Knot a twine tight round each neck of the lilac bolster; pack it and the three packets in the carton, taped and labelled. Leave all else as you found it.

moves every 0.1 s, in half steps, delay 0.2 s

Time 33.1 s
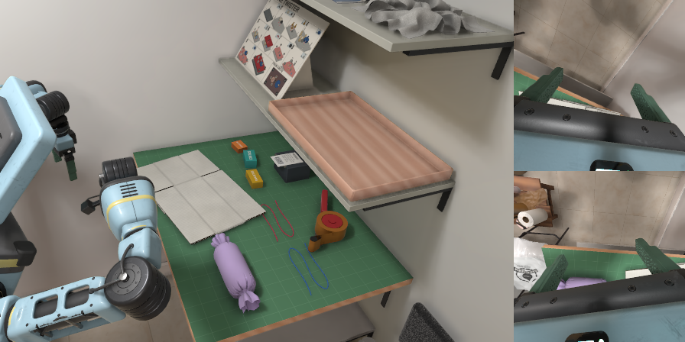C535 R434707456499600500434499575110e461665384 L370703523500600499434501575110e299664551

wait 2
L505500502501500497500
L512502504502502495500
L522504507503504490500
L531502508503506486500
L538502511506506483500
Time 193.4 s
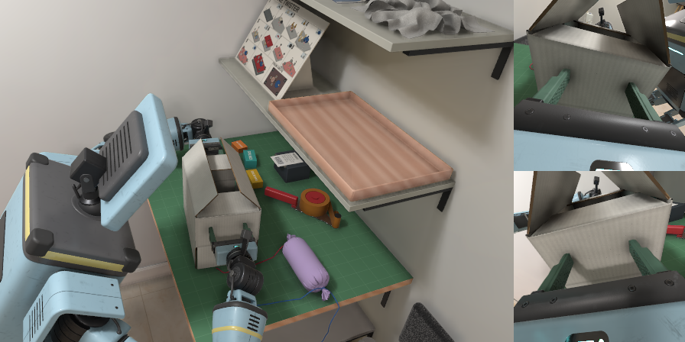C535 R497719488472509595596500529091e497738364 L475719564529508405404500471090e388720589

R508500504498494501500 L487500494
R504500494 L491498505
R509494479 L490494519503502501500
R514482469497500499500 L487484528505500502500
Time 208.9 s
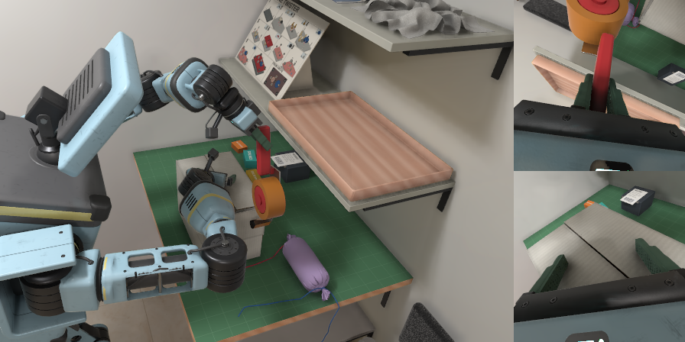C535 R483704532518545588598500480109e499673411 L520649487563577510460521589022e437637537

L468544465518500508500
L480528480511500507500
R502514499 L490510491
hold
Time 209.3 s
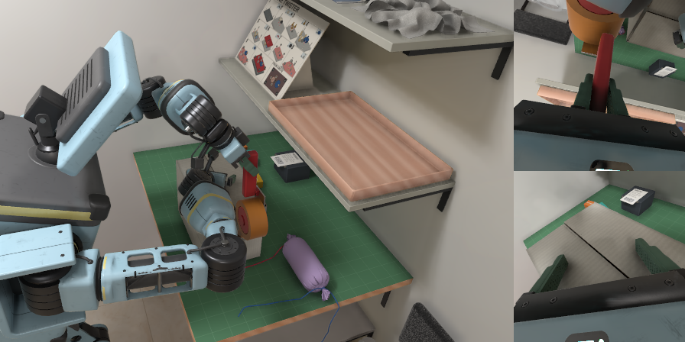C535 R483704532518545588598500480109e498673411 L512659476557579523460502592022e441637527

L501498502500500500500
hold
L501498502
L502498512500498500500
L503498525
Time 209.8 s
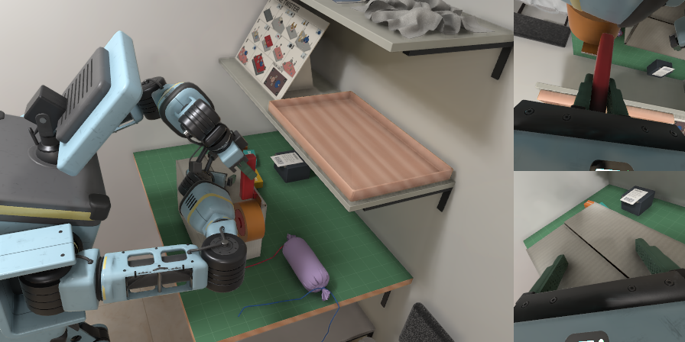C535 R483704532518545588598500480109e498673411 L512660475556579524460501592022e442637525

L497498533
L492498535498498501500
L490498531
L490498525
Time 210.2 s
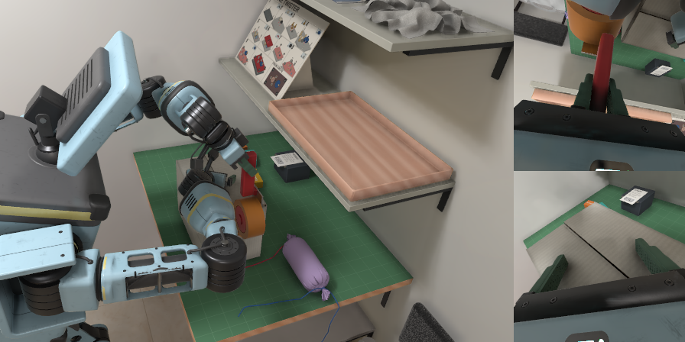C535 R483704532518545588598500480109e498673411 L512660479556579525459500591022e441637528

L491500521503500501500
L494500517
L496500512
hold
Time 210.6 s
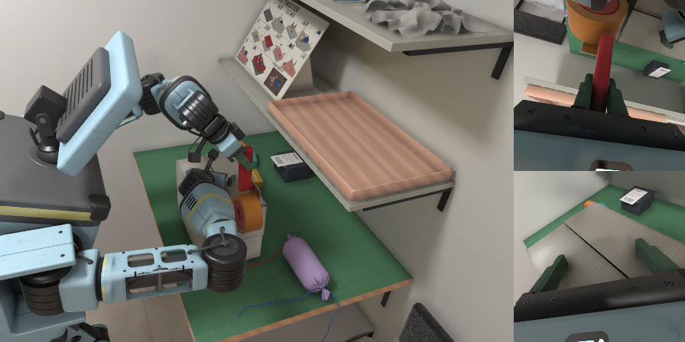C535 R484704531518545588598500480109e498673411 L510660484557579522459504591022e439638535

hold
L498492507
L498482507
L498474505
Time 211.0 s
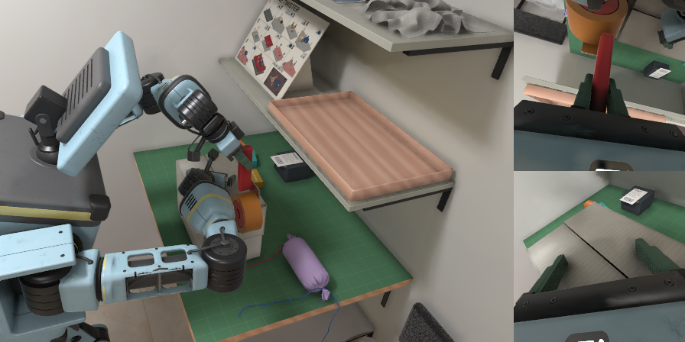C535 R484704532518545588598500480109e498673411 L509660484557579521459505591022e439639536

L498470507
L498466507
L498466507
L498466507
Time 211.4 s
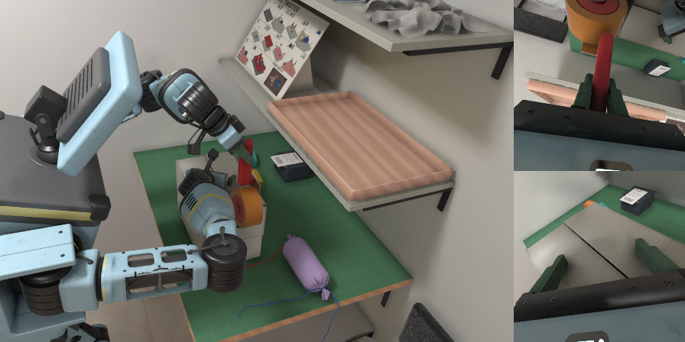C535 R484704532518545588598500480109e498673411 L510654484557580521459505591022e438636534

L498464507e489466481
L496464508e483460483
L496466512e487468483
L491472521504500500500e488480502
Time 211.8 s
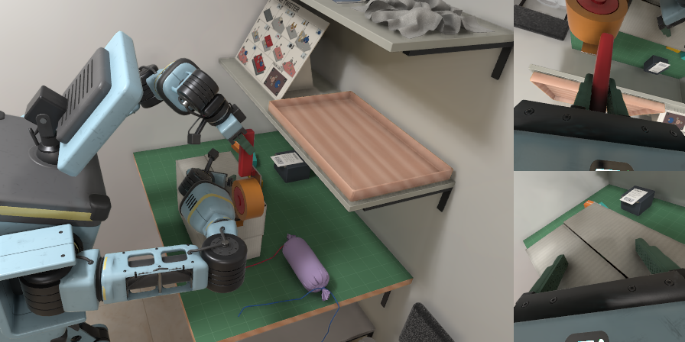C535 R484704532518545588598500480109e499673411 L510647484556580522459505591022e437631532

L489480528497500499500
L485490535495500498500
L487502533492500496500
L489510523492500496500
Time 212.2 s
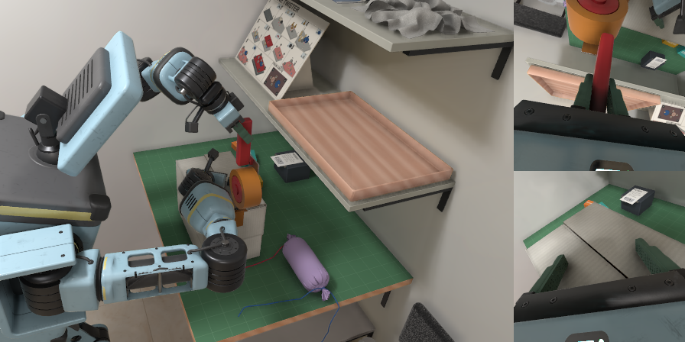C535 R483704532518545587598500480109e499673411 L507642489556580522459504591022e434627533

L492516514492500496500
L498518507
L502518506496500501500
hold
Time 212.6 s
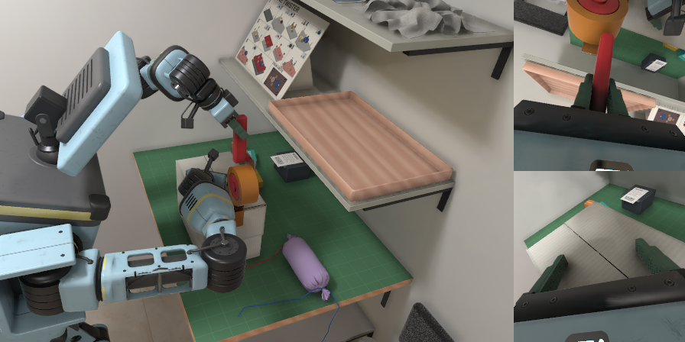C535 R483704532517545587598501480109e499673411 L505643494559579519459510591022e431629541

hold
hold
L503518503498500501500
L501516508496500501500
L498514518496500501500
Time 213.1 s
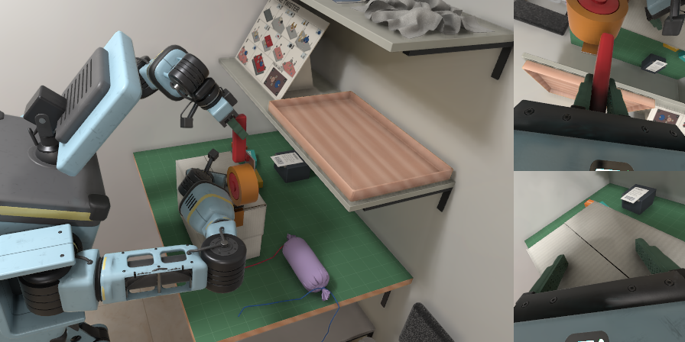C535 R483704532517545588598501480109e499673411 L504643494559579518459510591022e431630542

R502508499 L496512523496500501500
R492494495 L495512525498500501500
R479480484497498497500 L495510521499500503500
R457476465 L499510513
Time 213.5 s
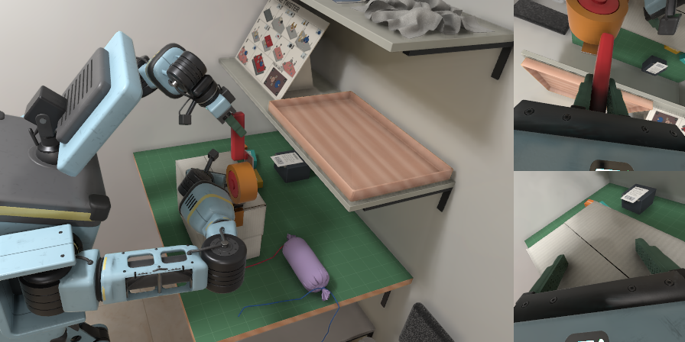C535 R483704531517546587598501480109e499673411 L503643497560578515459514590022e429631546

R439488444e505496475 L500510504
R432498438e506502476
R437502444e504508482
R457514465e501516491
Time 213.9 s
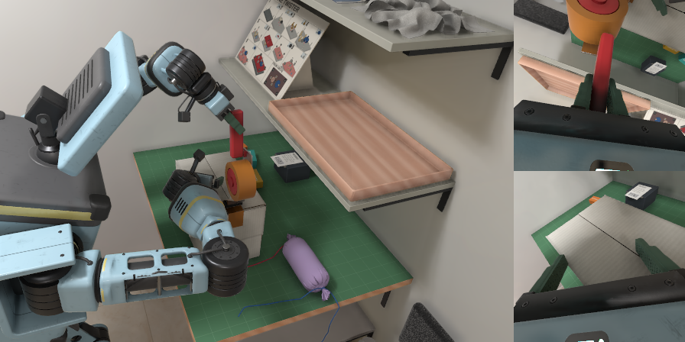C535 R472700522517546587598499481109e500672407 L502643499561578514459515590022e428632549

R479522484
R492526495
R496516500
hold
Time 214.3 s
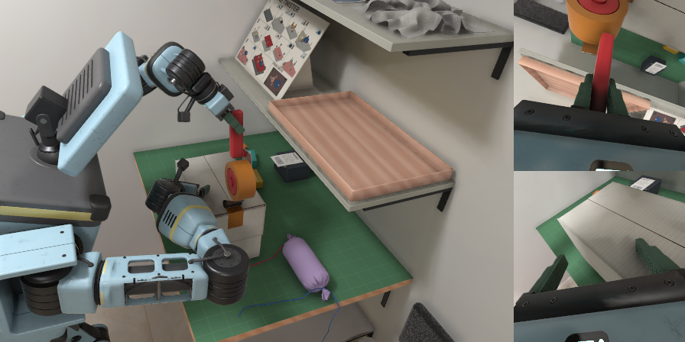C535 R464704515517546587598499481109e500675405 L502643499560578514459515590022e428632549

hold
hold
L500510506501500502500
L498510511498500501500
L493510522496500501500
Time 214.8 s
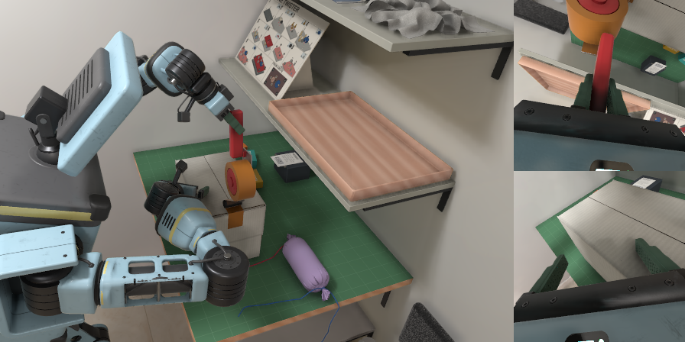C535 R464704515517546587598498481109e500676405 L502643499560578515459515590022e428632549

L488510530496500500500
L485510535496500500500
L485512540494498500500
L482512543493500498500
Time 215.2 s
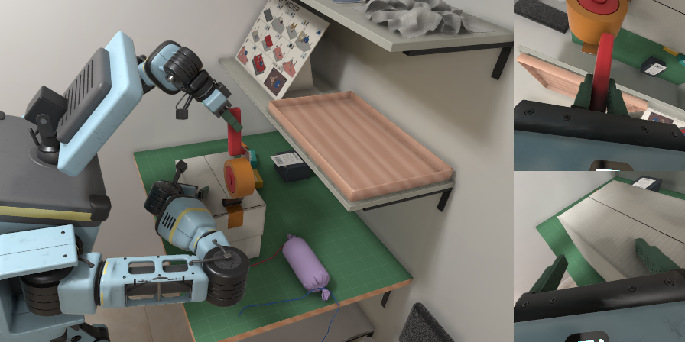C535 R464704515517546587598498481109e500676405 L500643503562578512460519589022e425634553

L479514548490500497500
L480514550490500497500
L481514552490500497500
L480514550491500499500
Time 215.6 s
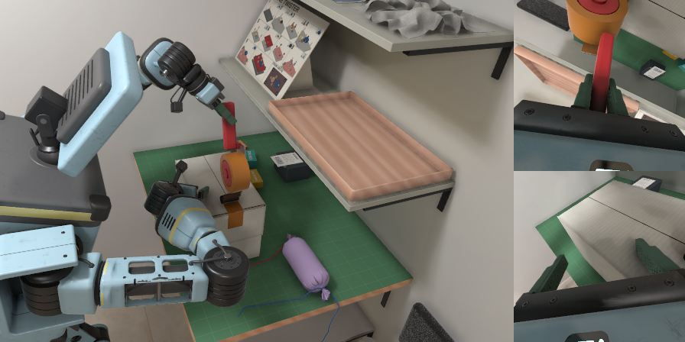C535 R464704515517546587598498481109e500676405 L496644512565576506460528587022e418638563

L479514553491500499500
L479516553490500497500
L478520555490500497500
L475522560490500497500
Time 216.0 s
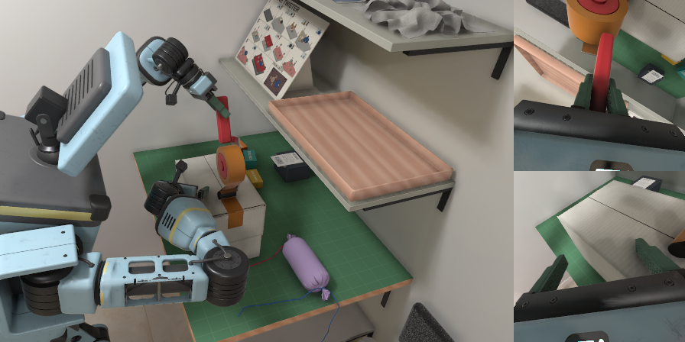C535 R464704515517546587598498481109e500676405 L491645523568573498462538584022e409645572

L474524561490500497500
L474524563490500497500
L476524562490500497500
L476524562493500498500
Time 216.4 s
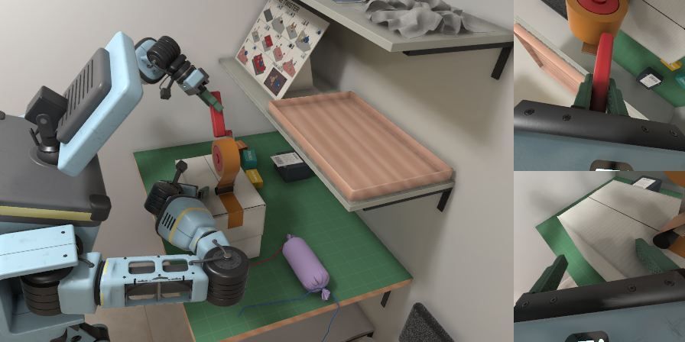C535 R464704515517546587598498481109e500676405 L486648535572569490464550579022e397653581

L475524560493500498500e434522518
L474524561490500497500
L474524563490500497500
L476522562490500497500
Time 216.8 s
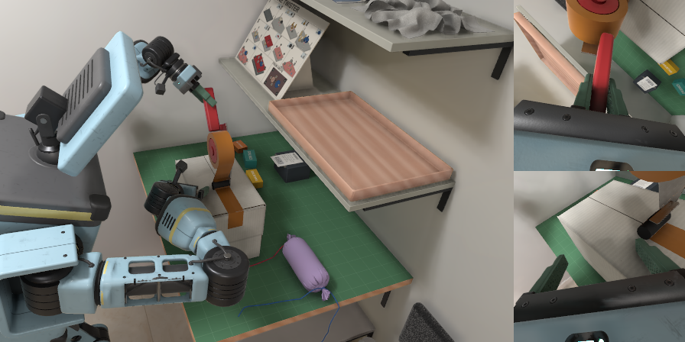C535 R464704515517546587598498481109e500676405 L480651547575563482467560573022e382660586

L476520562492500496500
L475518560493498498500
R500506500 L474516561495498498500
L474516561495500498500
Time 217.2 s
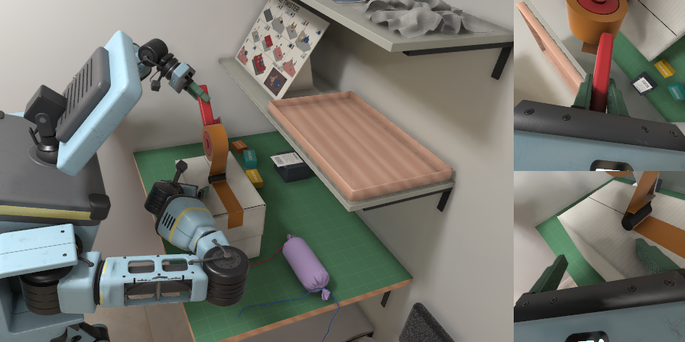C535 R464704515517546587598498481109e500676405 L474655560578557475471569566022e368665588

L474514563496500500500
L475512560497498499500
L475514560497498499500
L475514560497500499500
